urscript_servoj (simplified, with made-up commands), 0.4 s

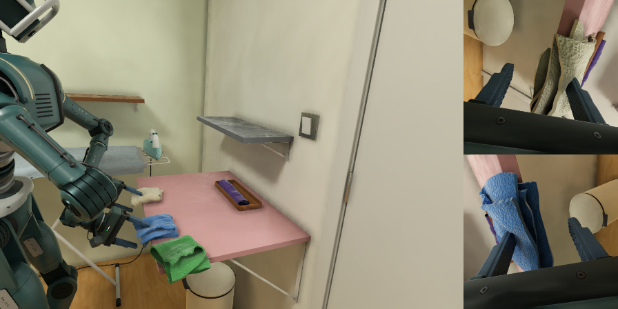R joints 51 32 -125 110 -25 -89 33, 369 -132 -12, 87 1 -50, -50 -1 -87, 71. L joints 51 32 -125 110 -26 -88 34, 373 132 -12, 87 -1 -49, 49 0 87, 70. Torso joints 479. Base. Camera 306 -955 490, 41 88 -26, 91 -40 7
right: servoj([0.8918, 0.5533, -2.1892, 1.9268, -0.4443, -1.5461, 0.5733])
right: rq_move(91)
left: servoj([0.8850, 0.5563, -2.1776, 1.9142, -0.4574, -1.5386, 0.5869])
left: rq_move(93)
set_torso([0.479])
set_base([0.000, 0.000, 0.0000])

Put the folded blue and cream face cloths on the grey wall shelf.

right: servoj([0.8986, 0.5572, -2.1851, 1.9351, -0.4372, -1.5441, 0.5666])
right: rq_move(99)
left: servoj([0.8929, 0.5618, -2.1733, 1.9257, -0.4443, -1.5331, 0.5788])
left: rq_move(100)
